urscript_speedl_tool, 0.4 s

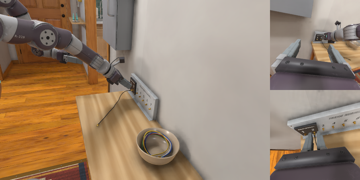R -8 416 878, 71 64 30, 35 5 -93, 16. L -267 314 961, 98 18 5, 6 -4 -100, 94. Base. Camera 499, 3 45 89, 100 -7 0

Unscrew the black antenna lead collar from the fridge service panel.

speedl(in_tool([-0.041, -0.008, 0.065, 0.14, 0.00, 0.15]), a=5) # right
rq_move(211) # right
speedl(in_tool([0.000, -0.001, 0.000, 0.00, 0.00, 0.00]), a=5) # left
rq_move(0) # left
set_base([0.000, 0.000, 0.000])
